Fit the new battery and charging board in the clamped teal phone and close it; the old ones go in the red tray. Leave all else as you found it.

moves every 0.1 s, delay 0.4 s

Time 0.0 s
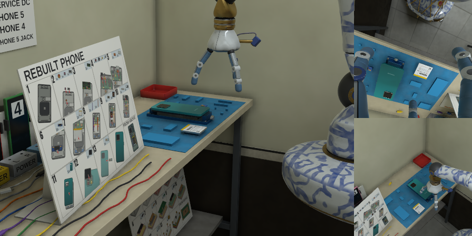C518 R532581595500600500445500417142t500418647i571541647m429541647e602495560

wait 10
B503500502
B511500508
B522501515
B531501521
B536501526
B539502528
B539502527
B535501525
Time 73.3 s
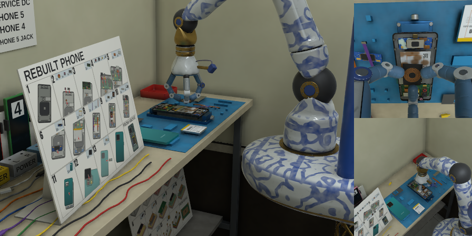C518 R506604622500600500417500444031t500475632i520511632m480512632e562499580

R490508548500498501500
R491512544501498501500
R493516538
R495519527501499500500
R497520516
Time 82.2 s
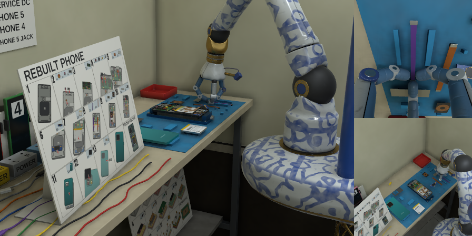C518 R528617665490599507419496442013t500486633i512507633m487508632e563507602

R500493500
Rm501499500
hold
hold
R499493498500501500500t500495500i505503500m496503500
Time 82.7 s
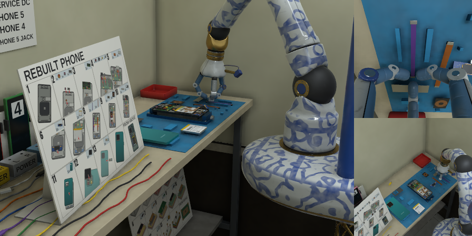C518 R528614665490599507419496442015t500485633i513507633m486508633e564506601

R498485494500504500500t500489500i510506500m491506500
R496482486499509499500t500484500i514508500m486508500
R494483479498513498500t500484504i516509506m484509506
R492486475498515497500t500484511i514508511m486508511
R492489474498516497500t500485513i514508513m486508513
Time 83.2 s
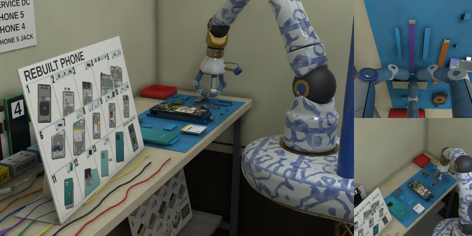C518 R528612664490599507418496443018t500483633i515509633m485509633e564505600

R491492474498517497500m490505508
R491493474498517497500
R491495474498517498500t500498501m498501501
R492496473498517498500
R492497473498516497500
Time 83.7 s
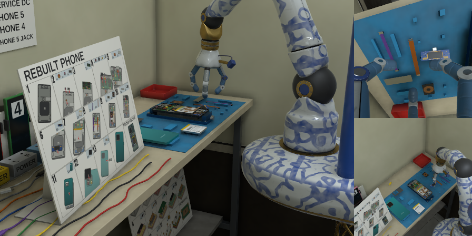C518 R524604652495600506406498466069t500458645i537521645m463521645e565501590

R491497474498516497500
R491498474498517497500
R492499474498517497500
R492500473498517498500
R492500474498517498500
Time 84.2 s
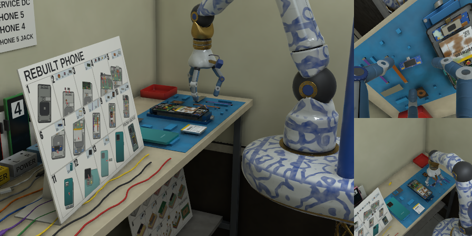C518 R519602638501600504400502497076t500454647i539523647m460523646e565499583

R492501475498516498500
R492502477498515498500
R494503481499511498500
R496504488499507499500
R498502494499504499500
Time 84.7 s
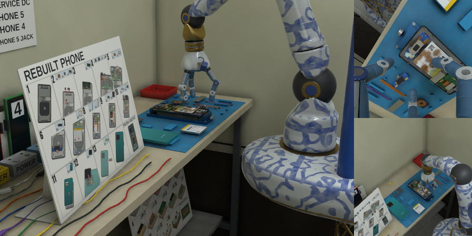C518 R515601624506600500404506529076t500454647i539523647m460523646e564498578

hold
hold
hold
Rt500493500i495497500m506497500
hold
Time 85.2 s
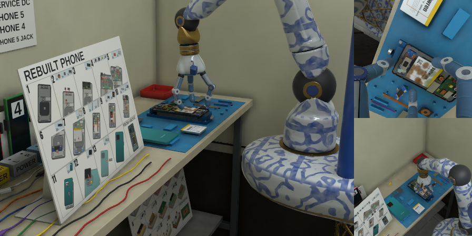C518 R512603616509600497410509543076t500454647i539523647m460523646e563498577

hold
hold
hold
hold
hold
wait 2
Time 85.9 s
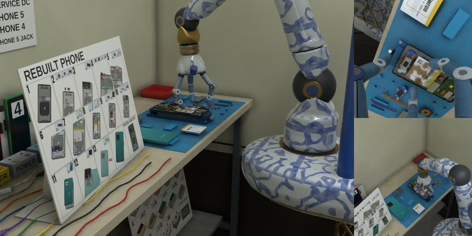C518 R512603617509600497410509543072t500447647i535520647m465520647e563498577

R500505500
R500510500
R500509500499500500500
R500505500
R500502500
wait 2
Ri492495500m508495500
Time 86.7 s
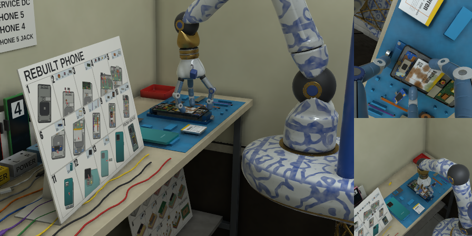C518 R512606617509600496410510543072t500447647i535520647m465520647e561499577

Ri488493500m511493500
Rm510494500
Ri487493498m512494499
R501501499500500500500i485493497m514494498
hold
Ri486494497
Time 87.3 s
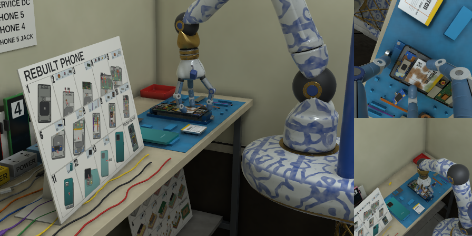C518 R512606617508600496410509543067t500447647i531517648m468518648e561499578

hold
Ri486495496m515495497
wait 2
R502500499
R502499499
R502497500
R501495500
R501493500
R500492500
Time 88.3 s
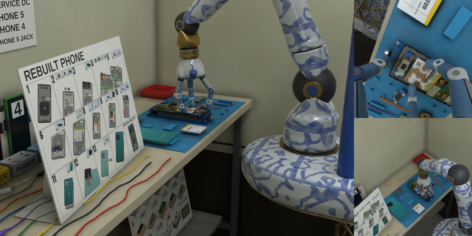C518 R512606617508600496410509543066t500447647i530516649m468517649e561499577

R500492500
R500494500
R500496500
hold
hold
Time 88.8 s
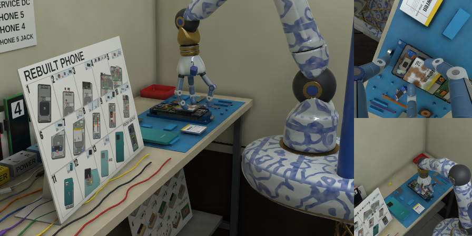C518 R512603617508600496410509543064t500447647i531514649m469515649e562499577

hold
R498497505
R496494512
R494495522501500501500
R491497530
